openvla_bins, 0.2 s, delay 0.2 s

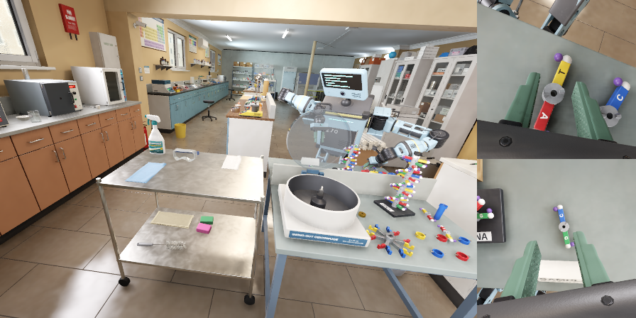R 560 -127 1383, -1 100 3, -99 0 -13, 36. L 964 53 1481, -8 41 91, 100 2 8, 36. Base. Camera 618, 6 -92 -40

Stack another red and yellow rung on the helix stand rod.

128 128 128 128 128 128 84 128 130 130 128 128 128 83 128 128 128
